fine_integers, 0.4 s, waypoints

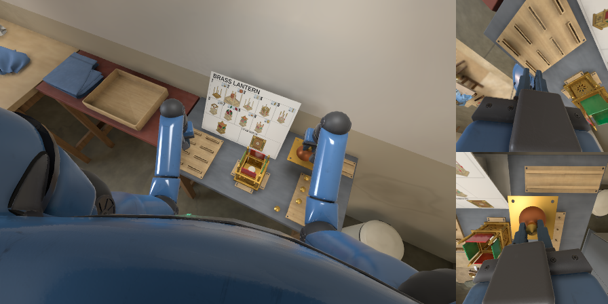R 535 -196 223, 19 -1 -98, -1 -100 1, 24. L 450 298 173, 0 0 -100, 42 -91 0, 13. Base. Camera 91 16 932, 43 12 -89, 26 -97 0
53487,-19565,22269,31209,-75,3037,2353,45016,29756,17284,-30670,-6800,-34,1326,0,0,0

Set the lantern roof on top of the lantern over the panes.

47917,-6358,25767,31253,-52,3064,46,44992,29759,17293,-30675,-6802,-44,1326,2,6,1
